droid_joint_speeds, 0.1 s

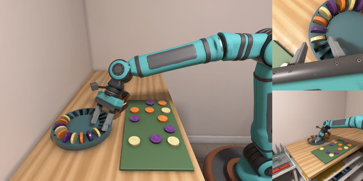R joints 5 13 92 33 55 114, 872 31 65, 40 42 -82, 72 -69 0, 58. Base. Camera 757 516 455, -5 -89 -45, -100 5 1

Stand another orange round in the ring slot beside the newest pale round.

[-0.03, -0.05, -0.14, -0.73, 0.53, 0.43, 0.48, 0.000, 0.000, 0.00]
